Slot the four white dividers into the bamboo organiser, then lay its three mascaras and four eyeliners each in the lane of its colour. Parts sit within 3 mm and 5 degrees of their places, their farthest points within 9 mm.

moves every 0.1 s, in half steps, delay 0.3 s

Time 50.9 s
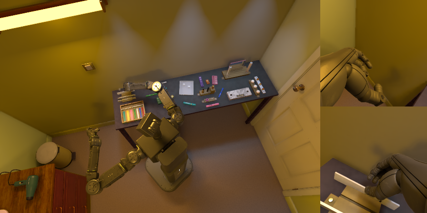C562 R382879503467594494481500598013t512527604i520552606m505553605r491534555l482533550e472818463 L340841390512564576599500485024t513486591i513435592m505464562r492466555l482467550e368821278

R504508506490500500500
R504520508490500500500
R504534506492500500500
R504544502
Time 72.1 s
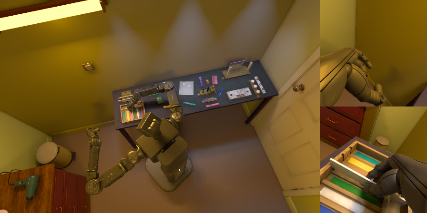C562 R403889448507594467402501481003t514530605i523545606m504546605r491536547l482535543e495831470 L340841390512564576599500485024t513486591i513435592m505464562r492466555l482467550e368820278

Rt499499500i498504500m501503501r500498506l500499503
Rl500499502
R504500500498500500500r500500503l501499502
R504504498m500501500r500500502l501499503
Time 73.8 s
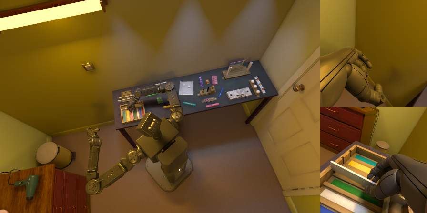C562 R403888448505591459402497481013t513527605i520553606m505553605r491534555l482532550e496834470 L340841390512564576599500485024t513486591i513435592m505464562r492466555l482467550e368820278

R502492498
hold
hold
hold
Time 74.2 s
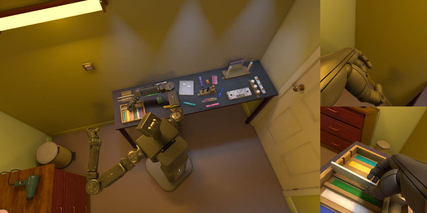C562 R403887448506591459402497480013t513527605i520553606m505553605r491534555l482532550e496833470 L340841390512564576599500485024t513486591i513435592m505464562r492466555l482467550e368820278

hold
Rt500506500i499493500m500495500
hold
Rt500506500i500493500m500495500
Rt500506500i500493499m500495500
Rt500501499m500495500
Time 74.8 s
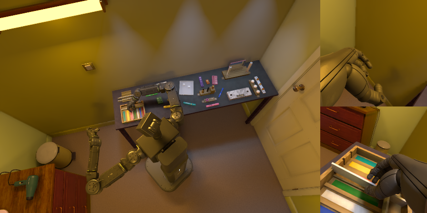C562 R403886448506591459402498480012t513527605i520552606m505552605r491534555l482532550e496833470 L340841390512564576599500485024t513486591i513435592m505464562r492466555l482467550e368820278

Rt500502499i499497499
Rt501511496i498494498m500497498r500500499
Rt502519493i497491496m500494496r500500497l501501498
R502498500t502524490i497488495m499492495
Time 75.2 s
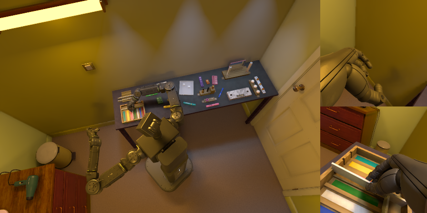C562 R403886448506591459402497480001t513531605i521545606m505546606r491534555l482532550e496833470 L340841390512564576599500485024t513486591i513435592m505464562r492466555l482467550e368820278

Rm499492495
Rm499491495r500500498l500500498
Rr500500498
Rr500500498l500500498
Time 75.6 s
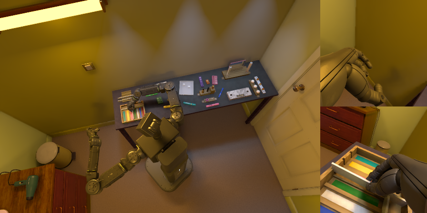C562 R403886448506591459402498480000t513533605i520545606m505545605r491534553l482533548e496833470 L340841390512564576599500485024t513486591i513435592m505464562r492466555l482467550e368820278

hold
R502500500t503528486i496485493m499489493r500500498l501501498
R502504498504500500500t504529485i496484493m498488493
R502510498506500500500t504530484i496484492r500501498l500501498
R502514498508500498500r500501498
R502518498508500498500
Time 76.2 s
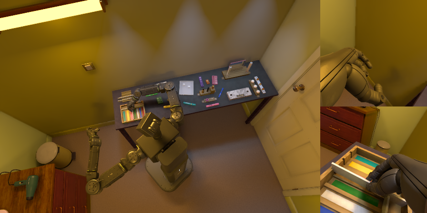C562 R403887448506591459402498480000t513533605i520544606m506545605r492534550l482533545e496833470 L340841390512564576599500485024t513486591i513435592m505464562r492466555l482467550e368820278

R502522498508500496500
R502524498508500498500
R502522498506500498500
hold
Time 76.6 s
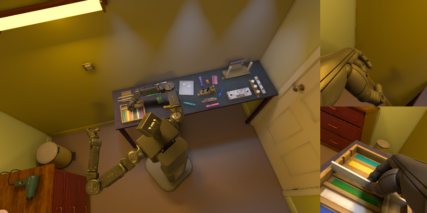C562 R403887448506593463402498480000t514534605i519544606m508544604r492535548l482534544e495832470 L340841390512564576599500485024t513486591i513435592m505464562r492466555l482467550e368820278

hold
hold
hold
hold
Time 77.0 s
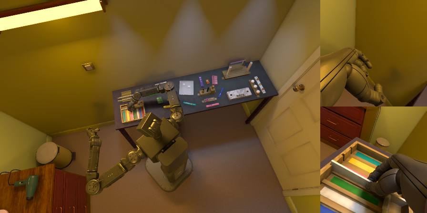C562 R403889448507594466402500480000t514533605i519544605m507544604r492535548l482534544e495832470 L340841390512564576599500485024t513486591i513435592m505464562r492466555l482467550e368820279

R504514498502500500500
R504516498504500502500
R504518498506500504500t502530484i498485493m497488493r500501499l500501499
R504520498506500504500
R504520498506500504500
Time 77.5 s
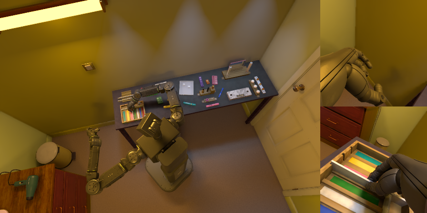C562 R403889448506594467402500480000t514533605i518544605m507544604r492535548l482534544e495832470 L340841390512564576599500485024t513486591i513435592m505464562r492466555l482467550e368820279

R504520498506500506500i499484493m500490495
hold
Rt503530484m501488493
R502518498502500500500
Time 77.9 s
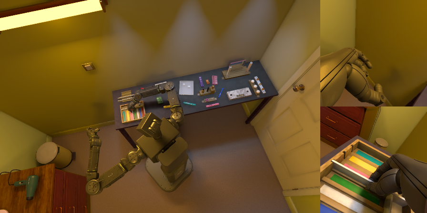C562 R403890447503595470402497480000t513534605i517544606m503544604r492536547l482535543e496832470 L340841390512564576599500485024t513486591i513435592m505464562r492466555l482467550e368820279

hold
hold
hold
R500500500500500500500
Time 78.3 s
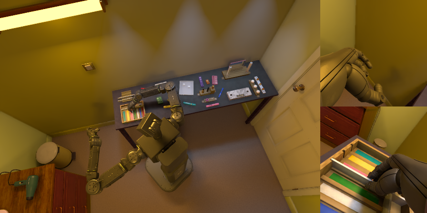C562 R403890448502596471402496480000t515534605i521544606m505545605r492536547l482535543e496832470 L341841390512564576599500485024t513486591i513435592m505464562r492466555l482467550e368820279

hold
hold
hold
R502498498
hold
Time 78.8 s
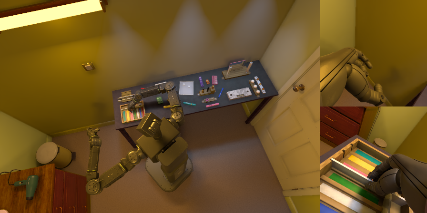C562 R403890448502596471402497480000t515534605i521544606m505544605r492536547l482535543e496832470 L340841390512564576599500485024t513486591i513435592m505464562r492466555l482467550e368820279

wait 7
Rt501520491i496489496m499492496
Rt500505498i499497499m500498499
Rt500499500i500501500m500501500
Rt500499500i501501500m500501500
Rt500499500i500502500m500502500
Rt500498500i500503500m500503500
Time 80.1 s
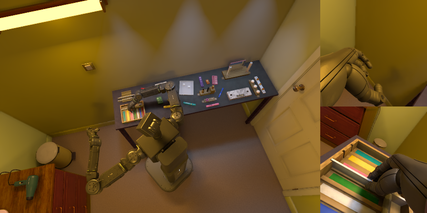C562 R403890448502596471402496480000t515533605i520545606m505545605r492536547l482535543e497832470 L340841390512564576599500485024t513486591i513435592m505464562r492466555l482467550e368820278

Rt499494499i500508499m500506499r500500501l500500501
Ri500506499m500505500r500497503l501497503
Rt498497499i499504499r500499505l500499503
Rt499499500r500499503l501498505
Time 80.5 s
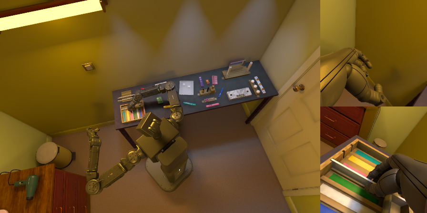C562 R403890448502596471402496480004t515531605i521547606m505547605r492536547l482535543e497832470 L340841390512564576599500485024t513486591i513435592m505464562r492466555l482467550e368820278

Rr500500502
Rr500500502l500499503
Rt499500500
R504504498r500500502l500500501
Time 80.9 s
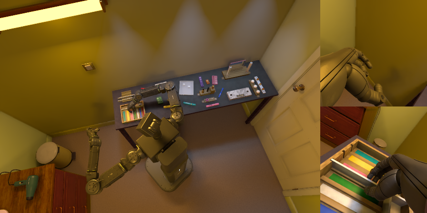C562 R403890448502596471402496480014t513526604i520553605m505552605r492534551l482534546e497832470 L340841390512564576599500485024t513486591i513435592m505464562r492466555l482467550e368820278

R504500498r500500502l500500501
R504480498
R502456500500502500500r500500502
R500442504500506500500
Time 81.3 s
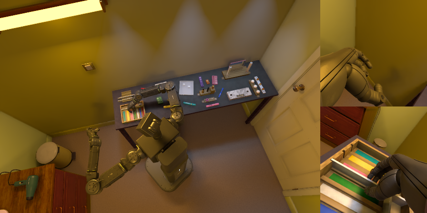C562 R403891448502596471402496480014t513526604i520553605m505552605r492534553l482533549e497832470 L340841390512564576599500485024t513486591i513435592m505464562r492466555l482467550e368820278

R498442514500514500500
R492456530498530498500
R483472546498546498500e500466502
R479486558498564498500e498462502 Le498500502
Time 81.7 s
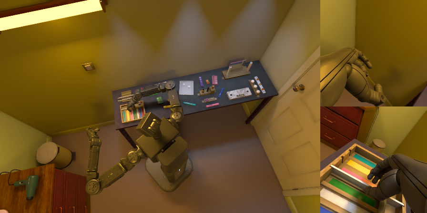C562 R403884448502596471402496482014t512526604i520553605m505552605r492534555l482533550e498830471 L340841390512564576599500485024t513486591i513435592m505464562r492466555l482467550e368820278

R475490566498574500500e494460502
R475494570498578500500e490468500
R475492570498580502500e482472498
R475494570498582502500e478488498
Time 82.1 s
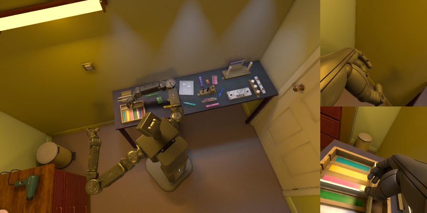C562 R399880457494596471401498515014t512526604i520553605m505552605r492534556l482533550e498822471 L340841390512564576599500485024t513486591i513435592m505464562r492466555l482467550e368820278

R473494570498582502500e470496496
R473494572498584502500
R473494572498584502500
R473494572498584502500
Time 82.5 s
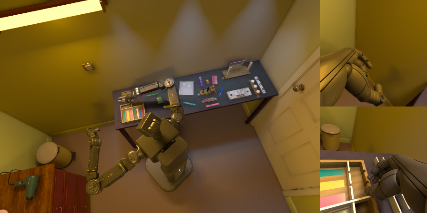C562 R395879467483595474414499551014t512526604i520553605m505552605r492534556l482533550e496819471 L340841390512564576599500485024t513486591i513435592m505464562r492466555l482467550e368821278

R473496568500580504500
R475500564500574502500e436506483
R477502556500564502500
R483502542500546502500
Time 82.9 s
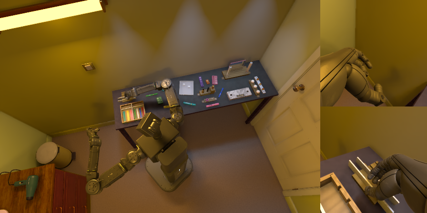C562 R390878479472594482447500585014t512526604i520553605m505552605r492534556l482533550e490820470 L340841390512564576599500485024t513486591i513435592m505464562r492466555l482467550e368820278

R492502526502530502500
R498502512
hold
hold
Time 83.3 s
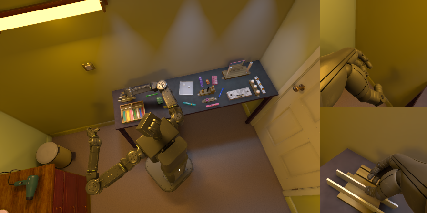C562 R386879488467594492477500597014t512526604i520553605m505552605r492534556l482533550e481821467 L340841390512564576599500485024t513486591i513435592m505464562r492466555l482467550e368821278

R502500500500500500500
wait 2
R502502500
R502506502498500500500
R504516504
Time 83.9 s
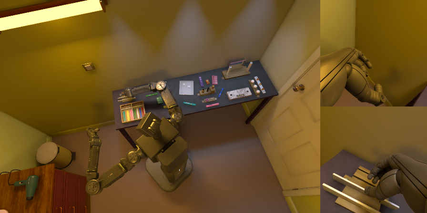C562 R385879489466594494482499598014t512526604i520553605m505552605r492534556l482533550e479822467 L340841390512564576599500485024t513486591i513435592m505464562r492466555l482467550e368821278

R504530502
R504542500
R502546500
R502540500
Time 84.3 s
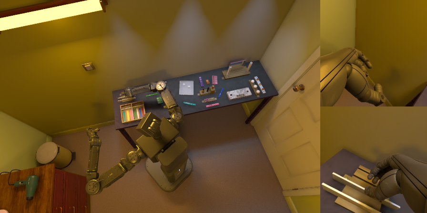C562 R385881489467594494482500598014t512526604i520553605m505552605r492534556l482533550e479823466 L340841390512564576599500485024t513486591i513435592m505464562r492466555l482467550e368821278

R502528500
R504516500
hold
hold
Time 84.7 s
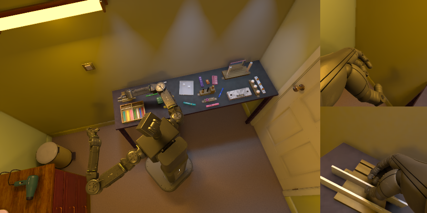C562 R385888489467594493482500598014t512526604i520553605m505552605r492534556l482533550e478827466 L340841390512564576599500485024t513486591i513435592m505464562r492466555l482467550e368821278

hold
Rm500499500
R502498500t500504500i500496500m500496500
hold
Rt500504500i500496500m500495500
Rt500504500i500495500m500495500
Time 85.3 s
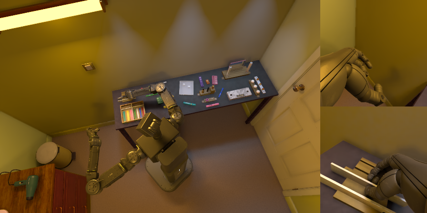C562 R385889489467594493482500598014t512526604i520553605m505552605r492534556l482533550e478828466 L340841390512564576599500485024t513486591i513435592m505464562r492466555l482467550e368821278

Rt500504500i500495500m500495500
Rt500504500i500495500m500495500
Rt500501500i500498500m500499500
Rt501506498i499498499m500498498r500500499
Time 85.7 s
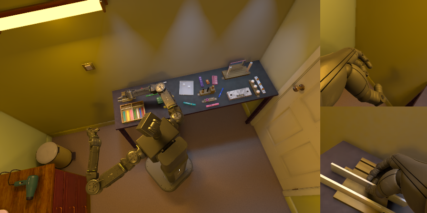C562 R385889490467594493482500598004t513530604i520548605m505547605r492534556l482533550e478828466 L340841390512564576599500485024t513486591i513435592m505464562r492466555l482467550e368821278

Rt501510496i499497498m500496497r500500497l501500498
hold
Rt501509497i499495498m499495498
Rr500500498l501500498
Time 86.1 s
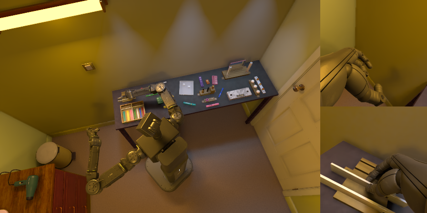C562 R385889490467594493482500598002t513531605i520545606m505545606r492534555l482533550e478828466 L340841390512564576599500485024t513486591i513435592m505464562r492466555l482467550e368821278

R502494500r500500498
R502488500i499496499m500495498r500500498l501500498
R502472498
R504454498r500500498l500500498e506474504
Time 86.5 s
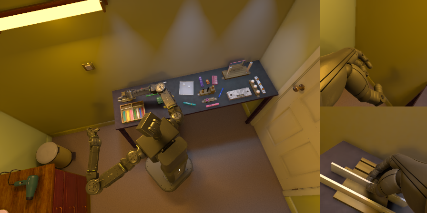C562 R385889490467594493482500598000t513532604i520545605m505545605r492534553l483533548e478828466 L340841390512564576599500485024t513486591i513435592m505464562r492466555l482467550e368821278

R504442492500494500500e510466506 Le498498502
R506442484500486500500e516464508
R509456468500468500500r500501498l500501499
R513474452500450500500
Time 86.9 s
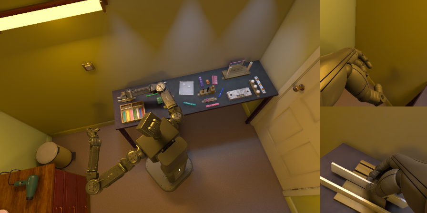C562 R385886489467594493482500598000t513532604i520545605m505545605r492534550l483533545e479826466 L340841390512564576599500485024t513486591i513435592m505464562r492466555l482467550e368821278

R515486438500434500500
R517492432500426500500
R517496426500420500500r499501499l500501499e540494513
R517498424500418500500e532490509 Le498494502
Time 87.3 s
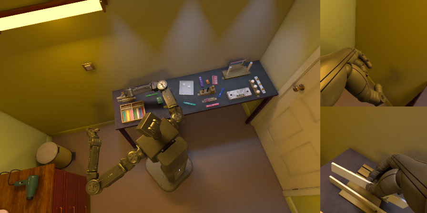C562 R386878485468594489468500595000t513532604i520545605m505545605r492534548l482533544e483821468 L340841390512564576599500485024t513486591i513435592m505464562r492466555l482467550e368821278

R515498424500416500500
R515498424500416500500
R515498424500416500500
R515496424500416502500
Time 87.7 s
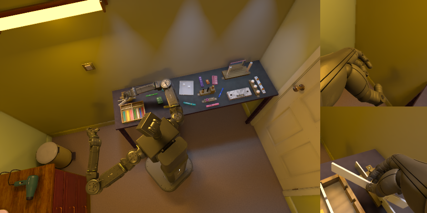C562 R389878473476594477431500572000t513532604i520545605m505545605r492535547l482534543e490820470 L340841390512564576599500485024t513486591i513435592m505464562r492466555l482467550e368820278

R515498424500416502500
R515496424500418502500
R513500428500426502500
R511504438498438500500
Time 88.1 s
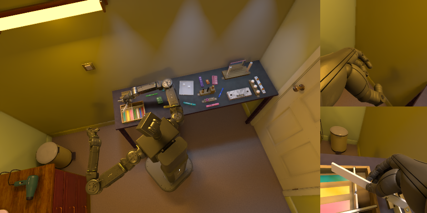C562 R392878461490595470406501533000t513532604i520545605m505544605r491535547l482535543e492821470 L340841390512564576599500485024t513486591i513435592m505464562r492466555l482467550e368820278

R509510456498458500500
R506514474498476500500
R506512488
hold
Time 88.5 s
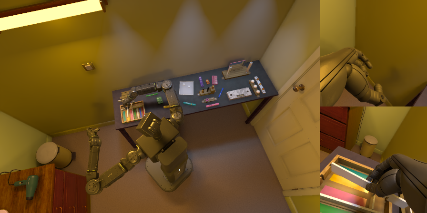C562 R394878448504595469401500488000t513532604i520545605m505544605r491535547l482535543e489827469 L340841390512564576599500485024t513486591i513435592m505464562r492466555l482467550e368820278

hold
hold
R500502498502498498500
R498502498504496496500
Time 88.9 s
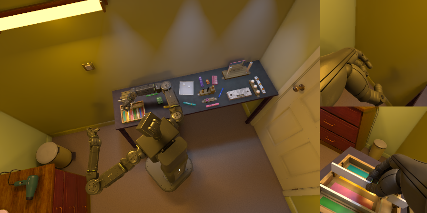C562 R395880446506595468402500481000t513532604i520545605m505544605r491535547l482535543e489829469 L340841390512564576599500485024t513486591i513435592m505464562r492466555l482467550e368820278

R496504498506494496500
R496504498506494496500
R498506498508496498500
R500506498508498500500
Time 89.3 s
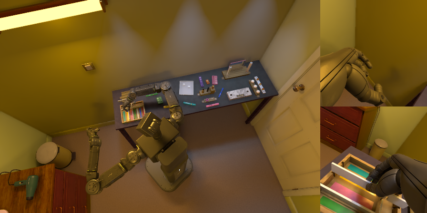C562 R394880446508595469402501480000t513532604i520545605m505544605r491535547l482535543e488829469 L340841390512564576599500485024t513486591i513435592m505464562r492466555l482467550e368820278

R502506498508502502500
R502504498506506502500e504488502
R502502498502510504500
R504502498500510504500
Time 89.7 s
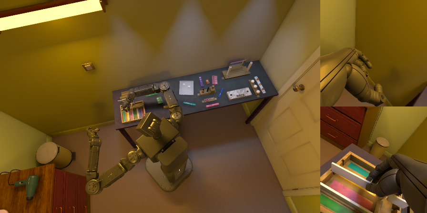C562 R394881446509596474403503478000t513532604i520545605m505544605r491535547l482535543e486828468 L340841390512564576599500485024t513486591i513435592m505464562r492466555l482467550e368820278

R504502500496506508500
R508504500494500512500
R508504500490496516500
R508504500490494520500
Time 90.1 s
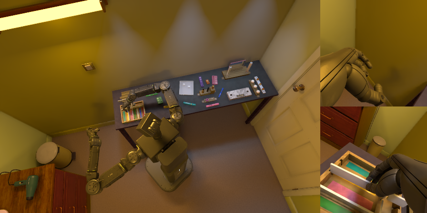C562 R394882445506597475402502483000t513532604i520545605m505545605r491535547l482535543e487827469 L340841390512564576599500485024t513486591i513435592m505464562r492466555l482467550e368821278

R508504500488492520500
R510504500490494518500
R510504500492496512500
R508502500494500506500
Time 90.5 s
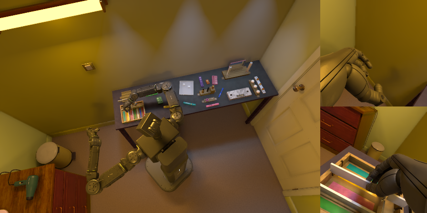C562 R394883445497595469402490480000t513532604i520545605m505545605r491535547l482535543e491832469 L340841390512564576599500485024t513486591i513435592m505464562r492466555l482467550e368821278

R508500498496502500500
R506500498498502496500
R502500498500500492500
R498500496500500488500
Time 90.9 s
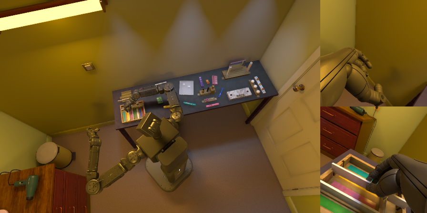C562 R395883446493593465403485480000t513532604i520545605m505544605r491535547l482535543e494835469 L340841390512564576599500485024t513486591i513435592m505464562r492466555l482467550e368821278

R494500496502498484500
R492500496502498484500
R496502498502498492500
R502502502500500500500
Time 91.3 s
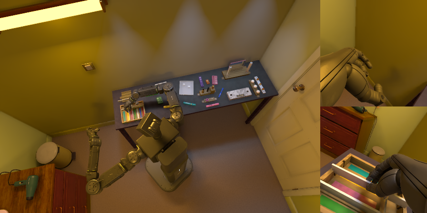C562 R395884445497594465403489480000t512532604i520545605m505544605r491535547l482535543e493834469 L340841390512564576599500485024t513486591i513435592m505464562r492466555l482467550e368821278

hold
hold
hold
hold
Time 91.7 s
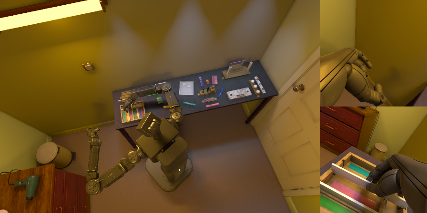C562 R394884445502594466402494479000t513532604i520545605m505544605r491535547l482535543e489833469 L340841390512564576599500485024t513486591i513435592m505464562r492466555l482467550e368821278

R502500500498500500500t500512496i499495498m499493496r500501500
R502504500496500502500t502521491i498490496m499489494r500501501l500500501
R502510500t504530484i497485493m498484490
R504514500r500501500
R502518500498500500500r500500499l500500499
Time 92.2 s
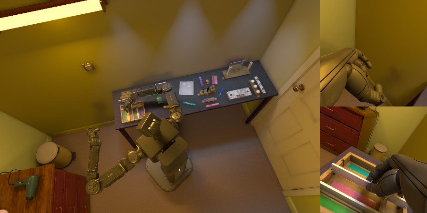C562 R394884446501594465402493479000t512532604i520545605m505544605r491536547l482535543e490834469 L340841390512564576599500485024t513486591i513435592m505464562r492466555l482467550e368821278

R502518500i501484492
R502520500e494508496
R502518500e494502498
R502514500e496502498
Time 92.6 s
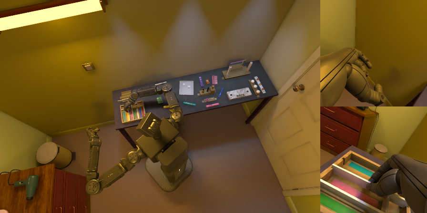C562 R395887446501593463402492479000t512533604i515544605m506544605r492536547l482535543e490836468 L340841390512564576599500485024t513486591i513435592m505464562r492466555l482467550e368821278

Rt503529484i498485493
hold
Rt502529484i498486493
Ri496488494
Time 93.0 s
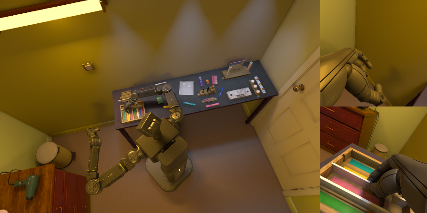C562 R395889446500593463402492479000t513533604i518544605m506544605r492536547l482535543e489837468 L340841390512564576599500485024t513486591i513435592m505464562r492466555l482467550e368821278

hold
R502500502i498485493m498484490
Ri495488494
hold
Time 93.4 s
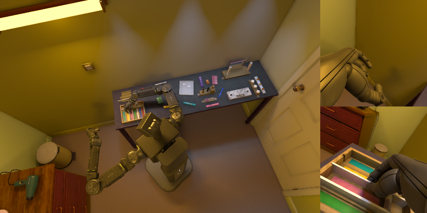C562 R395889446500593463402492479000t513534604i520544605m506544605r492536547l482535543e489837468 L340841390512564576599500485024t513486591i513435592m505464562r492466555l482467550e368821278

Ri497486493
R502498500
hold
Ri500483492
